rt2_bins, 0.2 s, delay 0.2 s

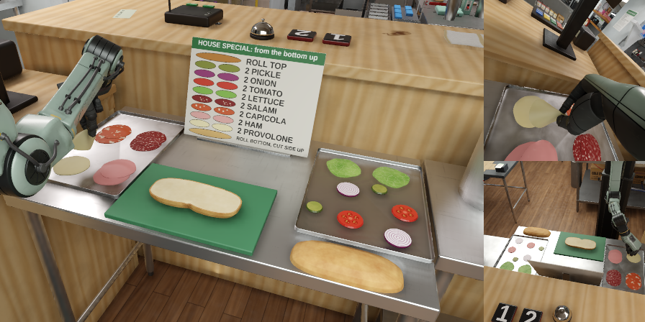R 550 286 103, 0 0 -100, 30 95 0, 0, tips 19 43 148, 23 64 149, 8 54 76, -14 52 67. Base. Camera -44 -516 609, 73 40 -54, 50 -86 4

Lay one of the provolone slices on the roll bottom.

0 128 95 130 128 128 115 255 128 128 128 128 126 128 128 128 128 128 128 128 128 128 128
